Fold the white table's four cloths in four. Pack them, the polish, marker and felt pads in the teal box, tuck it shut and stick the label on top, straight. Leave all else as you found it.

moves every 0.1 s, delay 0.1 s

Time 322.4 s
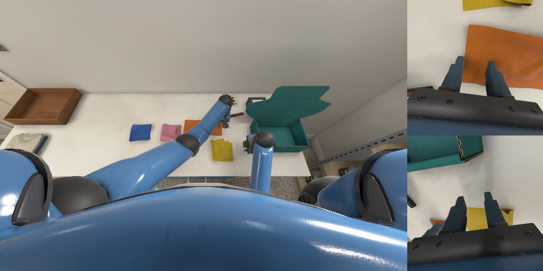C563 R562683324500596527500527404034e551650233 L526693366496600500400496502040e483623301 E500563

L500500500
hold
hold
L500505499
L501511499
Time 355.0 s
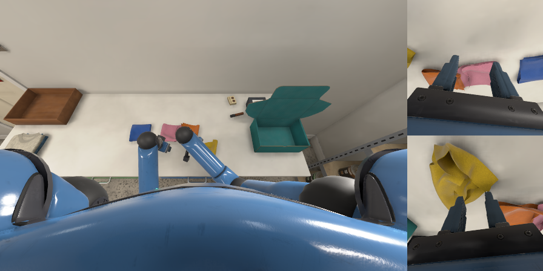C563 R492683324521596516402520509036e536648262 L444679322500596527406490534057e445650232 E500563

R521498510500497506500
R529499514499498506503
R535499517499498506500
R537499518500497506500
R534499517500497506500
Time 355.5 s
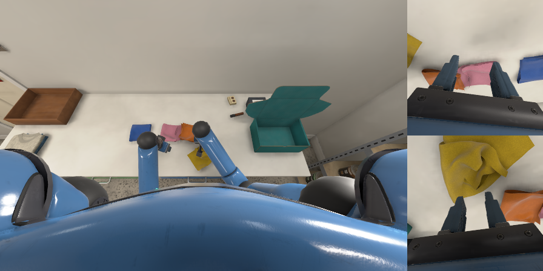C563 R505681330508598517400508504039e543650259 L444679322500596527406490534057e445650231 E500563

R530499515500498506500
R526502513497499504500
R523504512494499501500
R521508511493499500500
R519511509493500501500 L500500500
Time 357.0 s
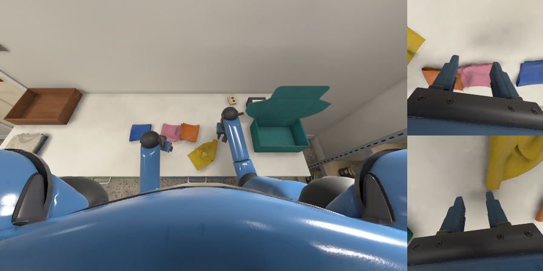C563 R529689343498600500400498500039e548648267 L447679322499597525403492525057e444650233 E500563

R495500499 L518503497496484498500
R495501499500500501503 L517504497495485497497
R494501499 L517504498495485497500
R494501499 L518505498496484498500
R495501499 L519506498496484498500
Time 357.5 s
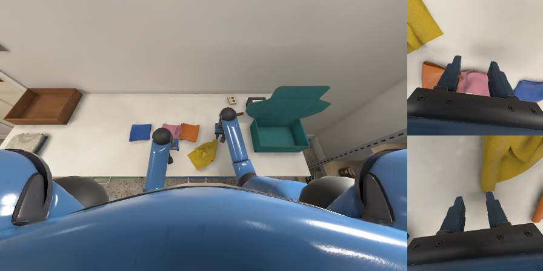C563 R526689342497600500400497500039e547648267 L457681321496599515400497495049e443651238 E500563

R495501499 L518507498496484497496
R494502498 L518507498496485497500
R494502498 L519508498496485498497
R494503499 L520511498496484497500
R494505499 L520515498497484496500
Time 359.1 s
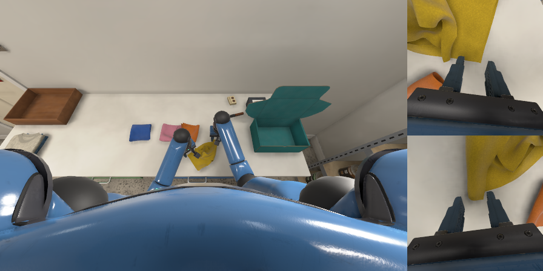C563 R519694341497600500400497500042e546649266 L477694319503600501419503441039e445651246 E500563

R497506500500500500506 L498509501
R497507500 L498509501
R498507501 L499508500
R499506501 L500506500
R500506500 L500505500
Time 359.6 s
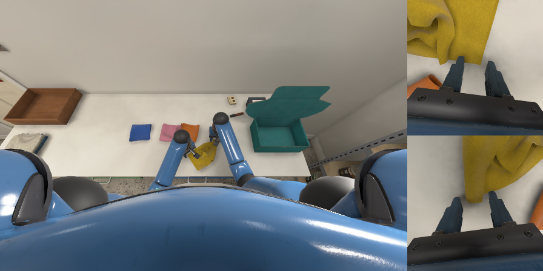C563 R518697341497600500400497500048e546649266 L476698319503600501419503441039e444651245 E500563

R500505500 L500504500
R500505499 L500503500
hold
R500501500
hold
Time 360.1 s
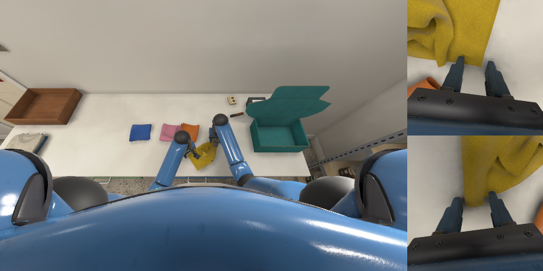C563 R518699341497600500400497500048e546649266 L476700319502600502419503442039e444651245 E500563

hold
R501500500500500500496 L501502500500500500497
R502500500500500500492 L501502501
R502500500 L502502501
R502500500500500500494 L502502502
R503500501 L502502502500500499492
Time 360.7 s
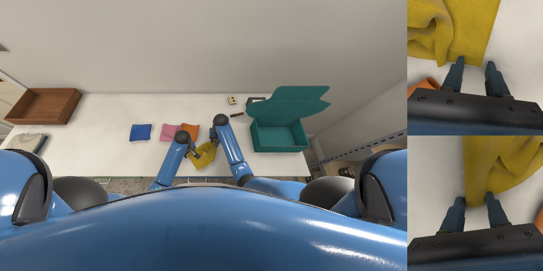C563 R519699341497600500400497500040e546649266 L476700320502600501419503441036e445651246 E500563

R503500501500500500496 L503502502500500499489
R502500500 L503502502
R502500500499500500495 L503502502500500500495
R503500500 L503502502
R502500501500500500495 L502502501500500500497
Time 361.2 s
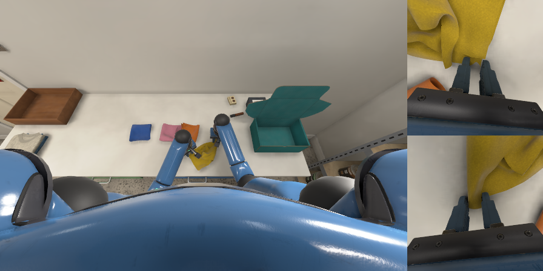C563 R520699341497600500400497500026e546649266 L477700320503600501419503441021e445651247 E500563

R502500500 L502502501
R502500500500500500496 L501502501500500500496
R502500500 L502502501
R502500500500500500496 L502502501500500500497
R502500500 L502502501
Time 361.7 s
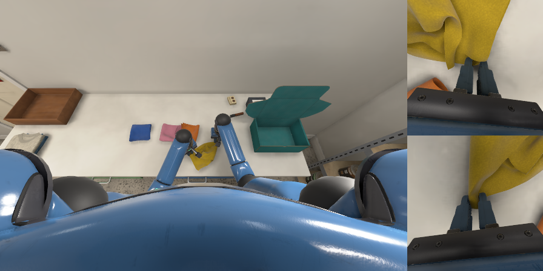C563 R521699341497600500400497500017e547649266 L478700321503600502419503441013e445651247 E500563

R502500500500500500496 L501502501500500501497
R503500500 L502502501
R503500500500500500496 L502502501500500500497
R502500501
R502501501500500500495 L501502501
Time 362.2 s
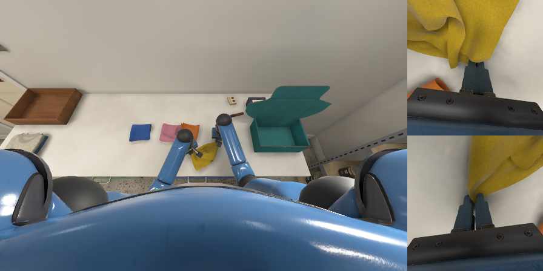C563 R523699341496600500400496500010e547649265 L479700321503600502419503441002e446651248 E500563

R502500500500500500495 L502502502
R502500500 L502502502
hold
R501501501
hold
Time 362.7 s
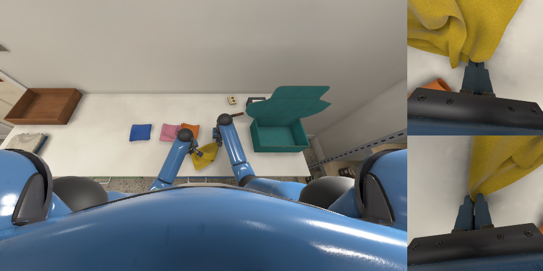C563 R524699341496600500400496500009e547649265 L480700322503600502419503441002e446651249 E500563

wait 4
R500498500 L501500500
R500492500e500491499 L501494500e500491500
R500483500e500482499 L500484500e500482500
R500477500e500478500 L500476500e500478501
R500474499e500479501 L500474500e501479501
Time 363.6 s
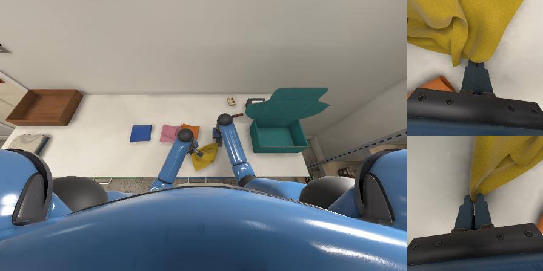C563 R524699341496600500400496500008e547649264 L480700322503600502419503441002e446651248 E500563

R500475500e500479501 L500475500e500479501
R500479500e500479500 L500479500e500479500
R500483500e500479500 L500483500e500479500
R500490500e500482499 L500489500e500482499
hold
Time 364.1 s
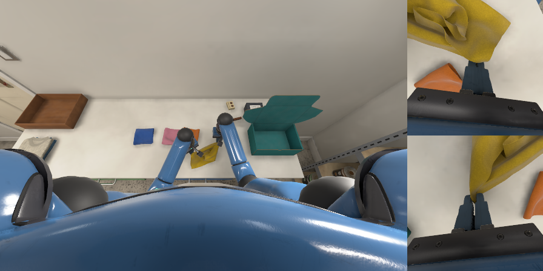C563 R524698341496600500400496500008e547649265 L480699322503600502419503441002e446651249 E500563

hold
hold
hold
R500499500
hold
R504496498502500500500 L503497500501502501500
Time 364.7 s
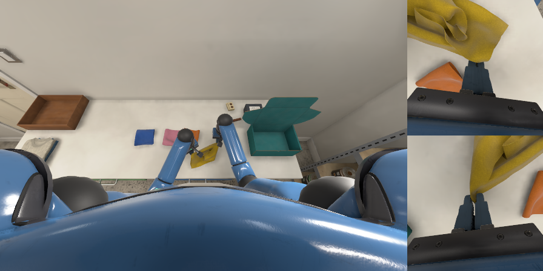C563 R524700341496600500400496500008e547649265 L480700322503600502419503441002e446651248 E500563

R512490495506499499500 L510491501505506503500
R517486492509498498500 L515485502508508505500
R519484492510498498500 L517482502509509505500
R519482493510498499500 L516481503509509505500
R517481495510497499500 L514481504508509505500
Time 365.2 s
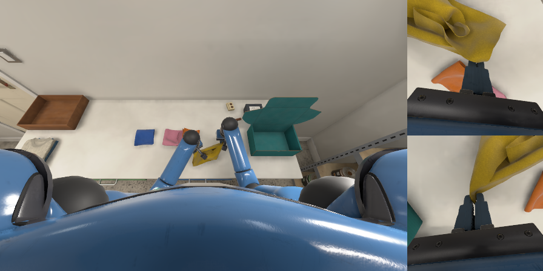C563 R530694338498599511400499498009e550651255 L486695323497599512413504451002e446651249 E500563

R516481496510497498500 L513481505508509505500
R515481498510498498500 L513480506508509505500
R514479499510498498500 L512478506509509505500
R514478500510498498500 L511477505509509505500
R514477501511499499500 L511476506510509505500
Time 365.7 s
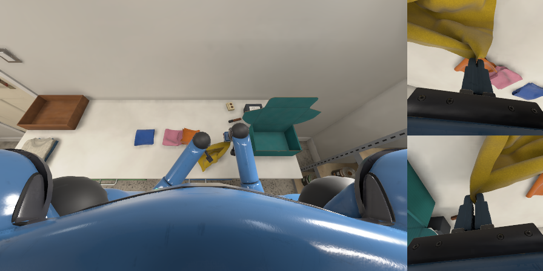C563 R539683336500595530400502493009e553651243 L493684325491595529406502467002e448651250 E500563

R512475502512501500500 L510475509511509504500
R512472503513502501500 L510473512512509502500
R511470505513503502500 L510470515513509501500
R511469506513503502500 L509469517513509502500
R510469506513503501500 L508468519513509502500
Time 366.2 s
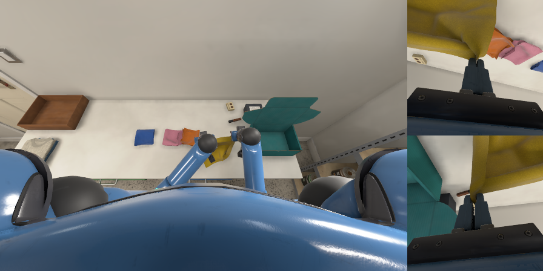C563 R546669338500586551400503495009e554651235 L499669331493586551401502484002e450651251 E500563

R509469507513503501500 L508469520513509502500
R508471507513503502500 L506471519513509502500
R507474509512502502500 L505474519512507502500
R505476512510501500500 L504476519510504501500
R504478516509501500500 L503479519509501500500
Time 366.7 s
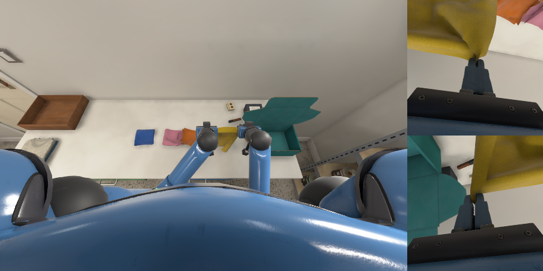C563 R550652342500571570400500501009e553650231 L503653342500571570400500500002e452651253 E500563

R504481521508500500500 L502481520508500500500
R503486519506500500500 L501486517506500500500
R501493510 L500492509
hold
R500499499501500499500 L499500498501500500500
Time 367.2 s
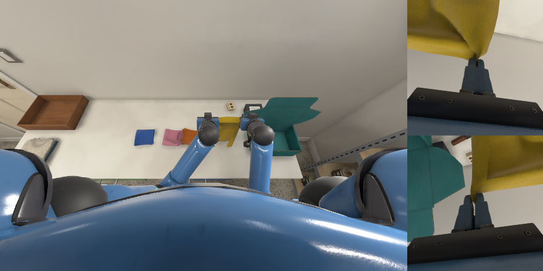C563 R552644350501562578400500501009e553651237 L504644350501562578400500501002e456650257 E500563

L499500498
hold
hold
hold
hold
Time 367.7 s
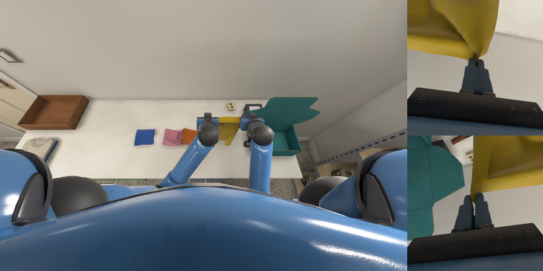C563 R552644350501561579400500501009e553651237 L504644350501562579400500501002e455650257 E500563

hold
hold
hold
hold
hold
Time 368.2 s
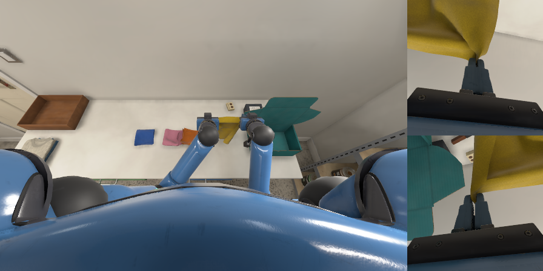C563 R552644350501561579400500501009e553651237 L504644350501562579400500501002e455650257 E500563

hold
hold
hold
hold
hold
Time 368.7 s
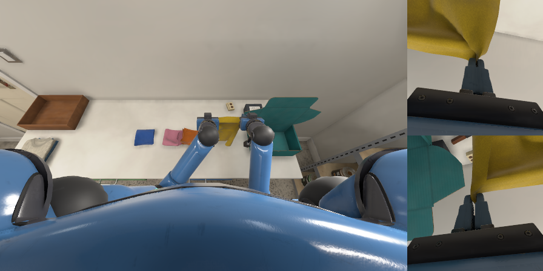C563 R552644350501562579400500501009e553651236 L504644350501562579400500501002e455650256 E500563

hold
hold
hold
hold
hold
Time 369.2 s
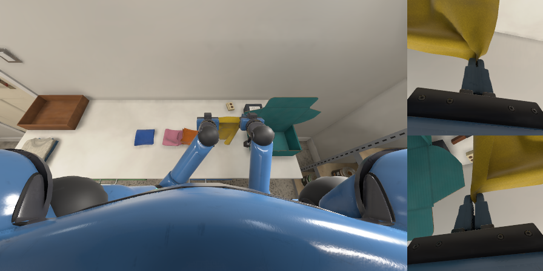C563 R552644350501562579400500501009e553651236 L504644350501562579400500501002e455650256 E500563

hold
hold
hold
hold
hold
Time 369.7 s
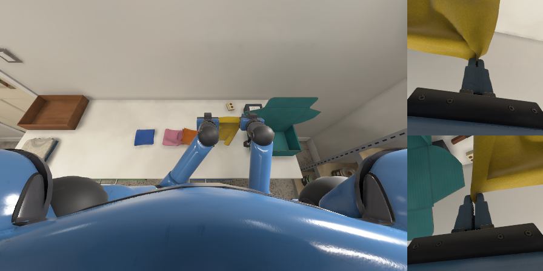C563 R552644350501561579400500501009e553651236 L504644350501562579400500501002e455650256 E500563

hold
hold
hold
hold
hold
